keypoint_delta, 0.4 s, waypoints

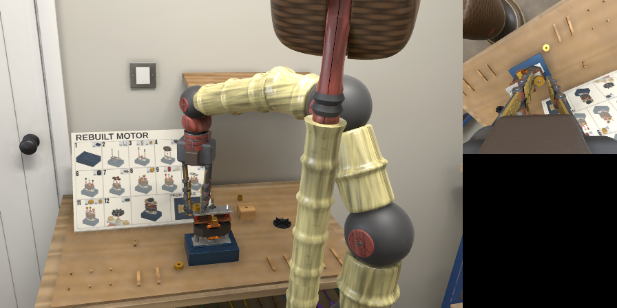R -67 584 1041, 1 100 1, -98 1 21, 31. Base. Camera 766, 2 39 92, 100 -5 0

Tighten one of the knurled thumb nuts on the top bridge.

R500500500482500525518500475 B500500500
